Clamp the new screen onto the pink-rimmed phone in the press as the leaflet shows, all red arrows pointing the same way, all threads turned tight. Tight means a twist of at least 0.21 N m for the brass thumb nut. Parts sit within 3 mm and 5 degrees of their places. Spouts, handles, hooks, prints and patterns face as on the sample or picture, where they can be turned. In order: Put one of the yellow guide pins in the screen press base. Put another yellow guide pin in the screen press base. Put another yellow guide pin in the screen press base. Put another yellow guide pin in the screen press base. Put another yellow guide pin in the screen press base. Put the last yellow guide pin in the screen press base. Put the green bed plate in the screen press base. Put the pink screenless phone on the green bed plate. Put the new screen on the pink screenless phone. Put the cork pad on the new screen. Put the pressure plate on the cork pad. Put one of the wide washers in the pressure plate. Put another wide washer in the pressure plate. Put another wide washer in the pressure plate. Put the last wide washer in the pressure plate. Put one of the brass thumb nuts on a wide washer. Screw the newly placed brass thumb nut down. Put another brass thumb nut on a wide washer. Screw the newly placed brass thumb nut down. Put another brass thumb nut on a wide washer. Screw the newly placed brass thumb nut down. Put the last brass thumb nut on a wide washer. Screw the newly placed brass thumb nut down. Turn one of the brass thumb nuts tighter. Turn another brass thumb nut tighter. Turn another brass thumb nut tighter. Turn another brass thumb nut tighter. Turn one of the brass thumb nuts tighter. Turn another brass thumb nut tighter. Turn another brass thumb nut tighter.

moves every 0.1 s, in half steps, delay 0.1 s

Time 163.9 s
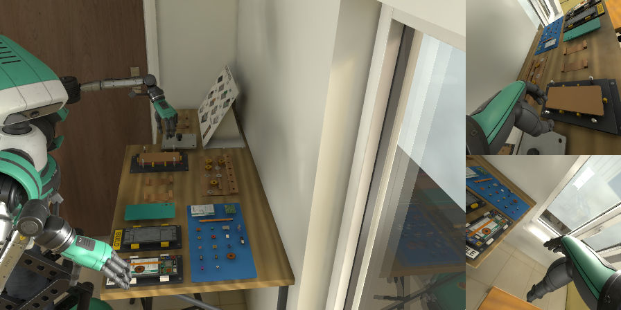C529 R433683430500600499599500513096t515488623i521606624m504606625r487607622l472604602e360702416 L437700654500600499430500571040t515482625i524426626m506426625r490460566l479461560e341656657

L514498543502462500500t500499500i499500500m501500500r501500500l500500499
L514498541502462500500i500498501m500499501r500500501l500500501
L514500541500460500500
L512500543500460500500
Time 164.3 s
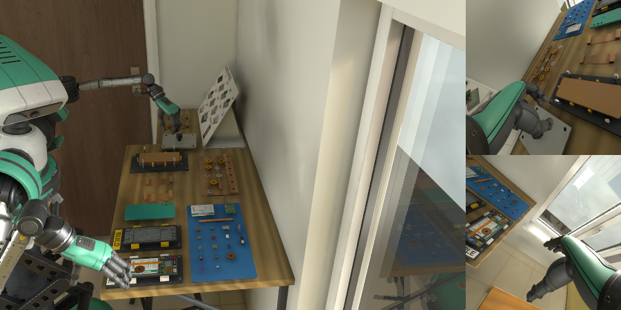C529 R433683430500600499599500513096t515488623i521606624m504606625r487607622l472604602e360702416 L440700663500600500413500549037t515479624i523428625m507427625r491460566l479461559e339655657

L512500543500462500500
L512502543500462498500
L514502541500462498500
L514504543502462500500
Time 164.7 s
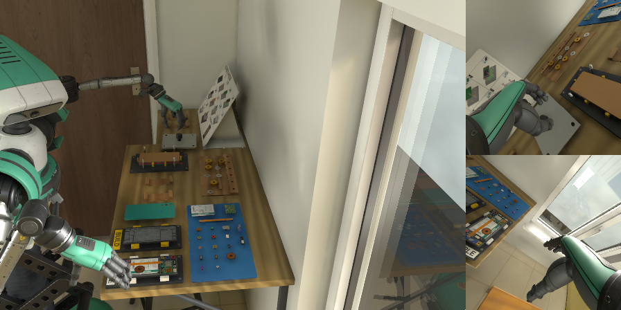C529 R433683430500600499599500513096t515488623i521606624m504606625r487607622l472604602e360702416 L443700672500600499402500522038t515480624i524426626m506427626r490460566l478461560e339655657

L514506541502462500500
L512510537500464500500
L509516530500470500500
L505524520500480500500
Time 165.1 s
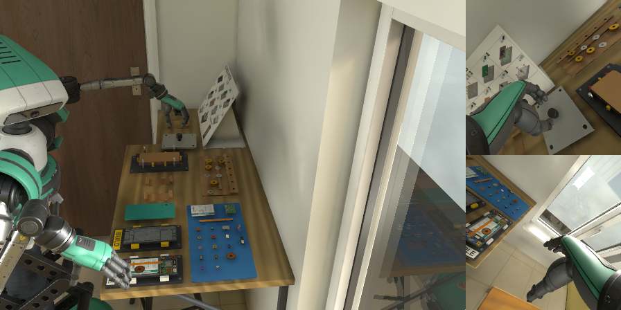C529 R433683430500600499599500513096t515488623i521606624m504606625r487607622l472604602e360702416 L446702680500600500400500495038t515480624i524426626m506427626r490460566l478461560e341656657

L502530508
L502524502
L500512500
hold
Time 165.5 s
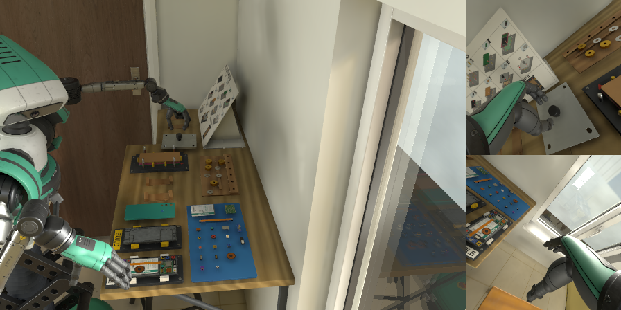C529 R433683430500600499599500513096t515488623i521606624m504606625r487607622l472604602e360702416 L447707683500600500401500486038t515480624i524426626m506427626r490460566l478461560e342657657

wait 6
L500498500
hold
L500498500
L500498500
hold
hold
L502508498
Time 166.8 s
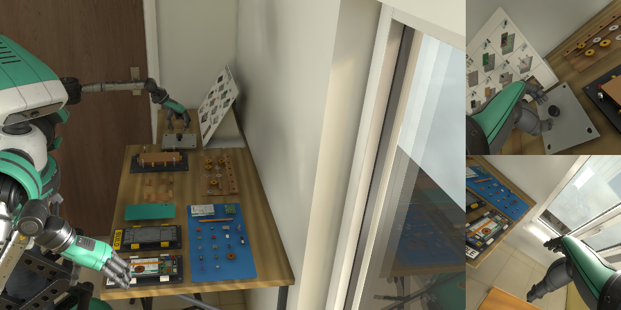C529 R433683430500600499599500513096t515488623i521606624m504606625r487607622l472604602e360702416 L447707683500600500401500486038t515480624i524426626m506427626r490460566l478461560e342657657

L502518496
L502524496
L504526496
L504526496
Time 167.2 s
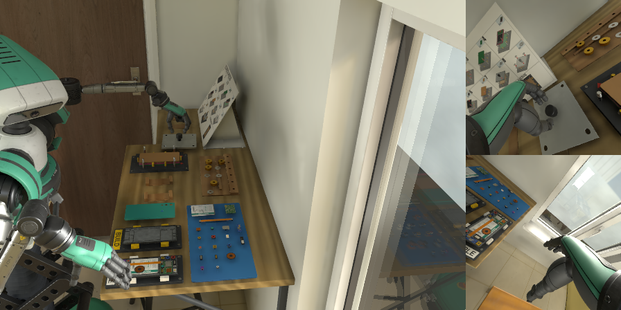C529 R433683430500600499599500513096t515488623i521606624m504606625r487607622l472604602e360702416 L447711682500600500401500486038t515480624i524426626m506427626r490460566l478461560e342657657

L502526498
L500520498
L500514500
hold
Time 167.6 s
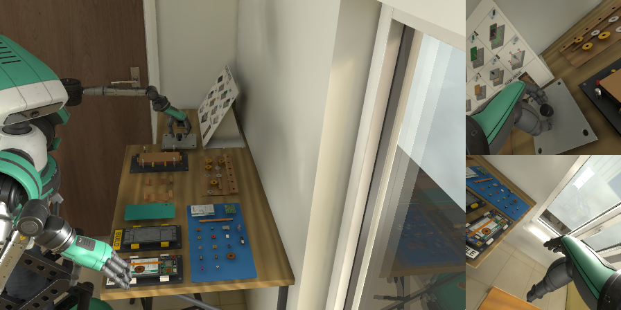C529 R433683430500600499599500513096t515488623i521606624m504606625r487607622l472604602e360702416 L448716682500600500401500486038t515480624i524426626m506427626r490460566l478461560e343658657

hold
hold
Lt500495500i500507500m500506500
hold
Lt500495500i500507500m500506500
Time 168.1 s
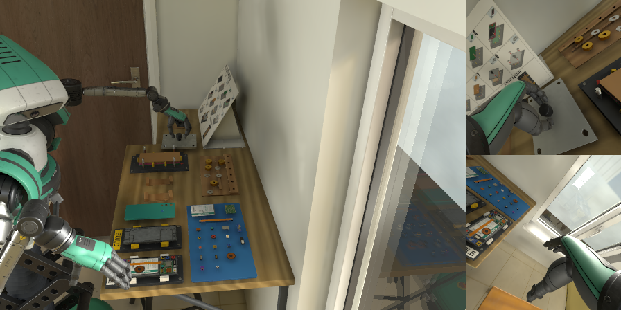C529 R433683430500600499599500513096t515488623i521606624m504606625r487607622l472604602e360702416 L448716682500600500401500486033t515477624i524430626m506429626r490460566l478461560e343658657

Lt500495500i500507500m500506500
Lt500496500i500507500m500506500
Lt500496500i500507500m500506500
Lt500496499i499504499m500502499
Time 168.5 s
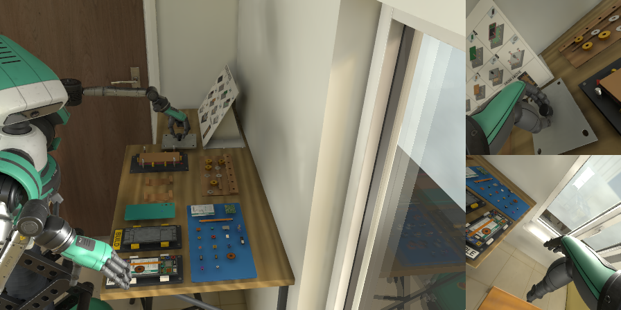C529 R433683430500600499599500513096t515488623i521606624m504606625r487607622l472604602e360702416 L448716682500600500401500486022t515474625i524436626m506436626r490460566l478461560e343658657

Lt501488497i498507497m500505497r500500498l501500498
Lt502480494i498510496m500508496r500500497l501500497
Lt502477493i498512496m500510496
Li498513496m500511496r500500497l501500497
Lr500500497
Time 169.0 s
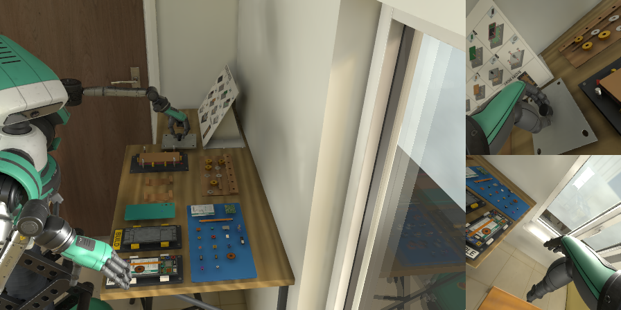C529 R433683430500600499599500513096t515488623i521606624m504606625r487607622l472604602e360702416 L448716682500600500401500486020t515472624i524437626m506437625r490460564l479461557e343658657

Ll501500498
Lt502478493r500500497l500500498
hold
Lr500499497l500500498
hold
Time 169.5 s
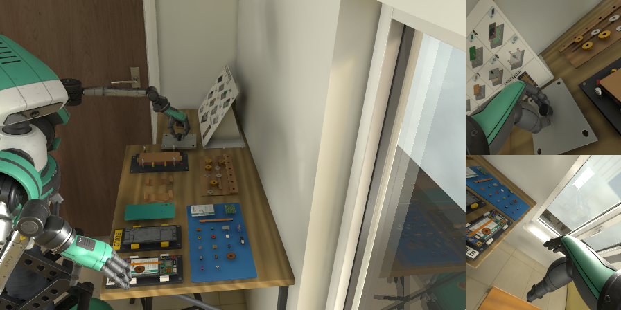C529 R434683430500600499599500513096t515488623i521606624m504606625r487607622l472604602e360702416 L448716682500600500401500486020t515472624i524438626m507437625r490460560l479461554e343658657

L500490500r500499498l500499498
L500474500
L500448498
L498426496r500499499l500499499
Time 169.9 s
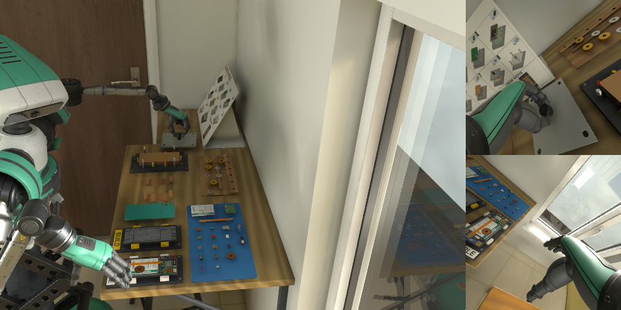C529 R434683430500600499599501513096t515488623i521606624m504606625r487607622l472604602e360702416 L448714682500600500401500486020t515472625i524438626m507437626r490459557l479460552e343658657

L491416478500498500500
L482422451
L473442425500498500500r499499499l500499499
L468464409500498500500
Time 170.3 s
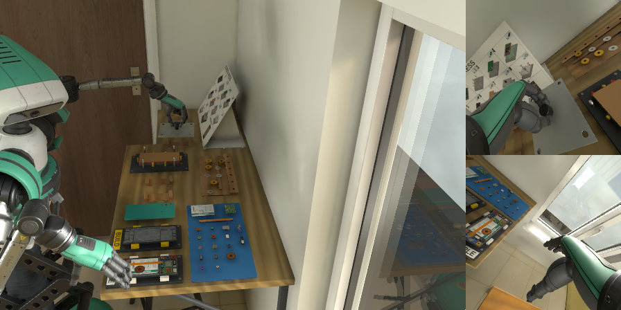C529 R434683430500600499599500513096t515488623i521606624m504606625r487607622l472604602e360702416 L445698675500600500401500485020t515472624i524438626m507437626r490458557l478459551e339655657

L466482401500498500500
L464494400500498500500
L464500400498498502500
L464504400498498502500e472492493
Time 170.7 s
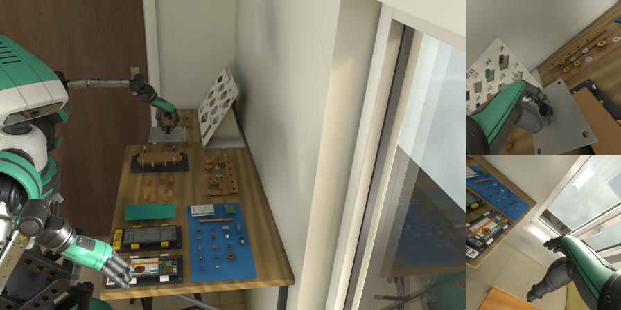C529 R434683430500600499599501513096t515488623i521606624m504606625r487607622l472604602e360702416 L438695655500600501401501483020t515472625i524438626m507437626r490458556l478458551e329651655

L470512413498498500500e476500495
L477524433498498500500e488498496
L486528459e494496498
L493530482
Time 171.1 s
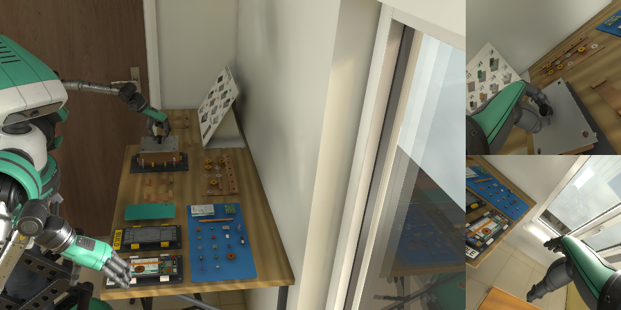C529 R433683430500600499599500513096t515488623i521606624m504606625r487607622l472604602e360701416 L432699639500600500402500481020t515472625i524438626m507437626r490458556l478458551e324649654

L498516496500500500500
hold
hold
L500496500
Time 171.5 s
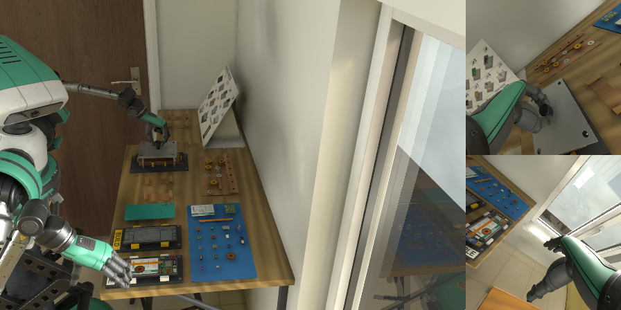C529 R434683430500600499599500513096t515488623i521606624m504606625r487607622l472604602e360702416 L432703638500600500402500481020t515472625i524438626m507437626r490458556l478458551e324649654

hold
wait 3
L502502502500498500500
L504506504502496502500
L502506502502496502500
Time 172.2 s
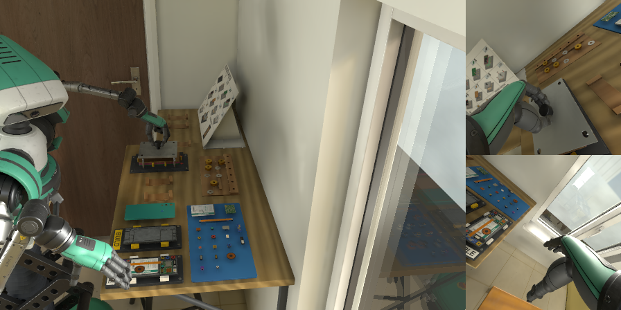C529 R433683430500600499599500513096t515488623i521606624m504606625r487607622l472604602e360702416 L432703638500600500402500481020t515472625i524438626m507437626r490458556l478458551e324649654

L500502500
L498502500
L498504500t503477492i498512496r500499500
L500506500
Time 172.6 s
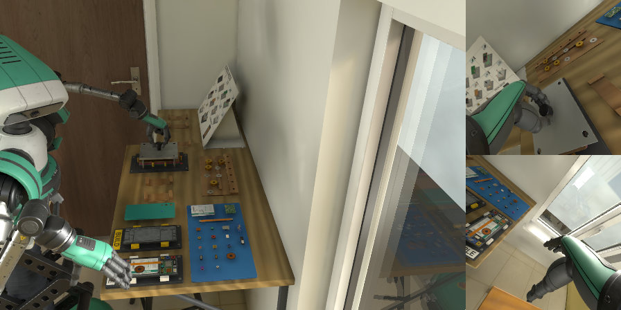C529 R434683430500600499599500513096t515488623i521606624m504606625r487607622l472604602e360702416 L432705639499600501402499479020t515472625i524438626m507437626r490458556l478458551e325650654

L500508500
L500512500
L498514500
L498514498
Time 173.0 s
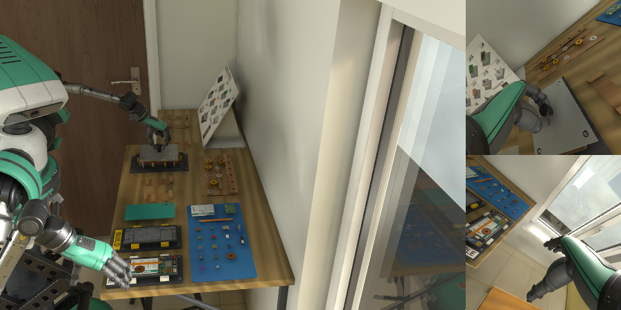C529 R434683430500600499599500513096t515488623i521606624m504606625r487607622l472604602e360702416 L432708639499600501402499479019t516472624i525438626m507437626r490457556l478458551e326650654

L500512498
L500510498
L500506500
hold
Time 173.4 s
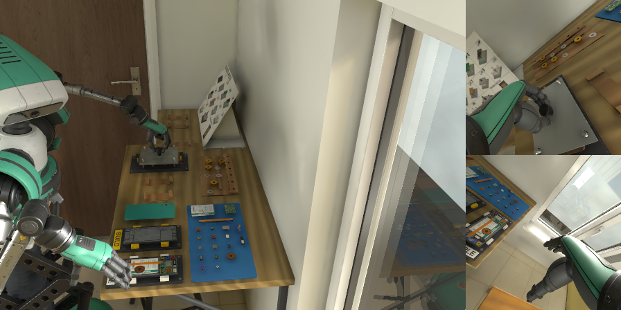C529 R434683430500600499599500513096t515488623i521606624m504606625r487607622l472604602e360702416 L432711639499600501402499479019t516472624i525438626m507437626r490457556l478458551e326650654

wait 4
L500502500t502489497i499506498m499506498
Lt500501500i500501500m500501500
Li500499500m500499500
Lt500501500i500498500m500498500
L498500500t500501500i500497500m500497500
Lt500502500i500497500m500497500
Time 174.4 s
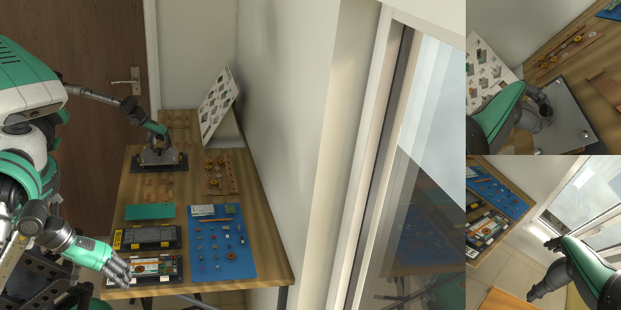C529 R433683430500600499599500513096t515488623i521606624m504606625r487607622l472604602e360702416 L432711639499600501402499479023t515474625i525436626m507436626r490457556l478458551e326650654

Lt500508500i499490500m500491500r500502503l500501503
Lt500506500r500503504
Lt500503500i499494500r500502507l501502506
Lm500499500l501501503
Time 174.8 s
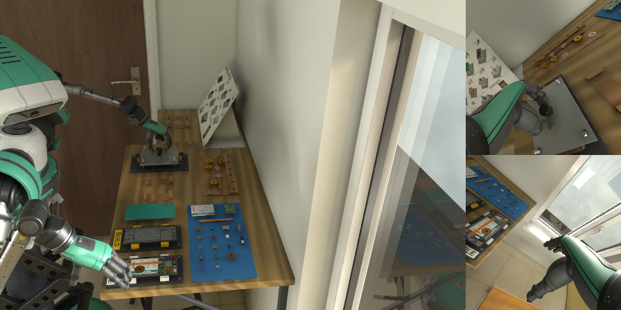C529 R433683430500600499599500513096t515488623i521606624m504606625r487607622l472604602e360702416 L432711639499600501402499479037t515480625i524428626m507428626r490459558l478459553e326650654

Lr500501503l501502503
Li500501499r500500502l501501503
Lr500500502
Lr500500502
L500498500r500500502l500500501
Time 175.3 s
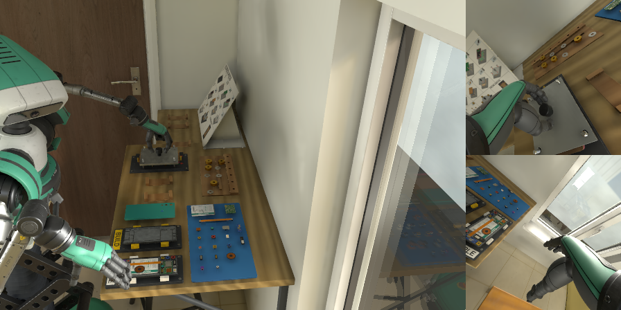C529 R433683430500600499599500513096t515488623i521606624m504606625r487607622l472604602e360702416 L432711639499600501402499479038t515480625i524427625m507427626r490460565l479461558e326650654

L500496500
L500486500
L500466500
L500454500
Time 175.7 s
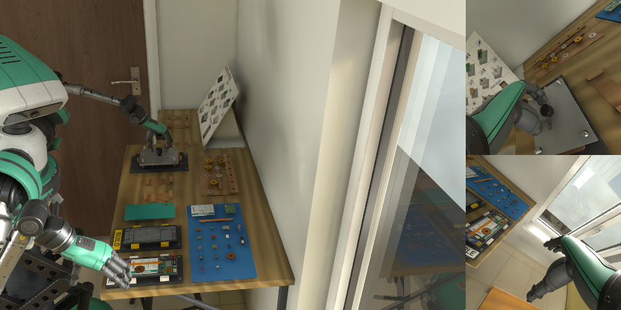C529 R433683430500600499599500513096t515488623i521606624m504606625r487607622l472604602e360702416 L432709639499600501402499479038t515480625i524427625m507427626r490460566l479461559e326650654

L500452500
L498464500
L500482500
hold
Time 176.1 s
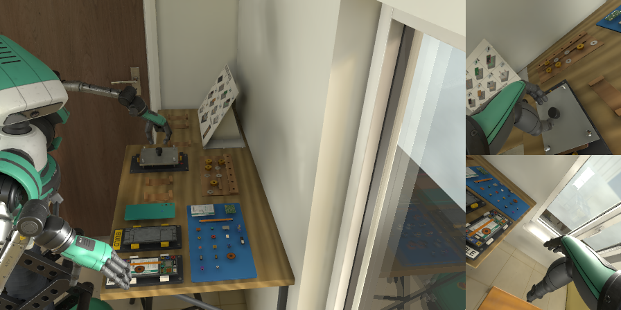C529 R433683430500600499599500513096t515488623i521606624m504606625r487607622l472604602e360702416 L432701639499600501402499479038t515480625i524427625m507427626r490460566l479461559e325649654

hold
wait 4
L500502500
hold
hold
